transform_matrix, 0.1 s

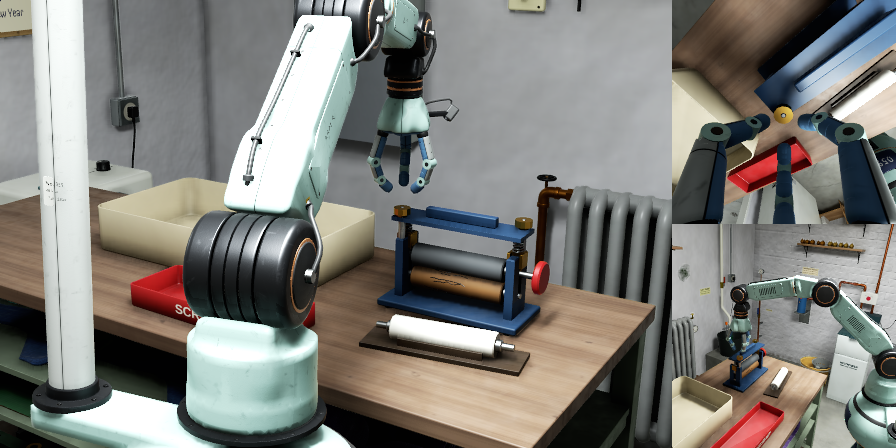R 624 61 223, 0 0 -100, -97 -26 0, 37, tips 0 -27 147, 23 13 146, -23 13 146. Base. Camera -835 -469 638, 87 39 -30, 41 -91 0
matrix: 0.261 -0.965 -0.002 0.624 -0.965 -0.261 0.003 0.061 -0.003 0.002 -1.000 0.223; gripper: 0.037; thumb: 0.000 -0.027 0.147; index: 0.023 0.013 0.146; middle: -0.023 0.013 0.146
base: 0.000 0.000 0.000

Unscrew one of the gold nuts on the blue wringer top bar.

matrix: 0.264 -0.965 -0.003 0.625 -0.965 -0.264 0.003 0.061 -0.003 0.002 -1.000 0.216; gripper: 0.038; index: 0.024 0.013 0.147; middle: -0.024 0.014 0.147
